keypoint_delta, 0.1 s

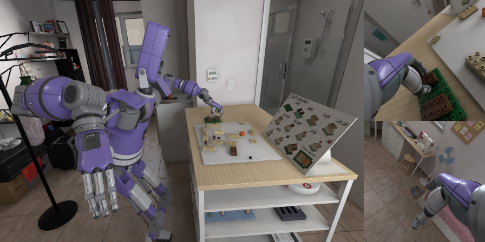R -182 287 319, 0 100 -1, 38 -1 -93, 96, tips 15 -12 123, 21 106 124, 4 106 125, -13 107 122. L 249 525 1330, 0 100 0, -100 0 -1, 29, tips 14 -23 124, 23 -66 125, 6 -66 125, -10 -43 56. Base. Camera 553, -2 38 93, 100 6 0

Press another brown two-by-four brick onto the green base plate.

R500500500t500500500 L500500501494500500503500500t500501500i500498500m500498500r500500500 B500500500
